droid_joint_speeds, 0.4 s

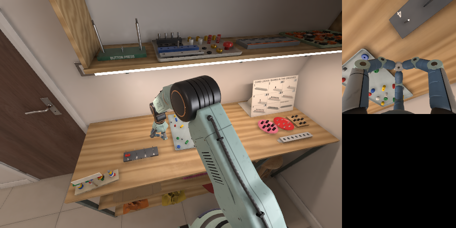R joints -19 48 87 -2 41 -5, 535 183 84, 0 0 -100, 90 43 0, 18, tips 0 -17 132, 14 8 132, -15 8 132. Torso joints 320. Base. Camera 48 197 774, 70 -11 -71, -16 -99 0

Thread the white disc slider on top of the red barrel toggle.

[-0.42, 0.02, -0.10, -0.05, 0.08, -0.34, 0.98, 0.000, 0.000, 0.000, 0.000, 0.000, 0.000, 0.000, 0.000, 0.000, 0.000, 0.000, 0.000, 0.000]
